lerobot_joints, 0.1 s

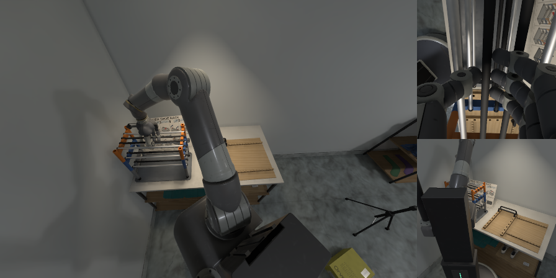R joints 15 42 33 90 -44 64 41, 658 85 372, 1 0 -100, 85 -53 0, 12, tips 0 -19 176, 30 16 178, 0 16 178, -30 16 178. Torso joints 915. Base. Head -35 50. Camera 3 113 1060, 52 -36 -77, -57 -82 0
{"j1.pos": 15.0, "j2.pos": 42.5, "j3.pos": 32.9, "j4.pos": 90.3, "j5.pos": -43.9, "j6.pos": 64.3, "j7.pos": 41.2, "grip.pos": 8, "thumb_x.pos": 0.0, "thumb_y.pos": -19.0, "thumb_z.pos": 175.7, "index_x.pos": 30.3, "index_y.pos": 16.0, "index_z.pos": 177.7, "middle_x.pos": 0.0, "middle_y.pos": 15.9, "middle_z.pos": 178.0, "ring_x.pos": -30.3, "ring_y.pos": 16.0, "ring_z.pos": 177.6, "t1.pos": 915.3, "forward.pos": 0.0, "left.pos": 0.0, "turn_left.pos": 0.0, "pan.pos": -34.8, "tilt.pos": 50.3}

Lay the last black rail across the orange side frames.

{"j1.pos": 15.1, "j2.pos": 42.6, "j3.pos": 32.9, "j4.pos": 90.2, "j5.pos": -43.9, "j6.pos": 64.3, "j7.pos": 41.1, "grip.pos": 9, "thumb_x.pos": 0.0, "thumb_y.pos": -18.8, "thumb_z.pos": 175.4, "index_x.pos": 30.3, "index_y.pos": 18.0, "index_z.pos": 177.8, "middle_x.pos": 0.0, "middle_y.pos": 18.0, "middle_z.pos": 178.1, "ring_x.pos": -30.3, "ring_y.pos": 18.1, "ring_z.pos": 177.7, "t1.pos": 915.2, "forward.pos": 0.0, "left.pos": 0.0, "turn_left.pos": 0.0, "pan.pos": -34.8, "tilt.pos": 50.3}
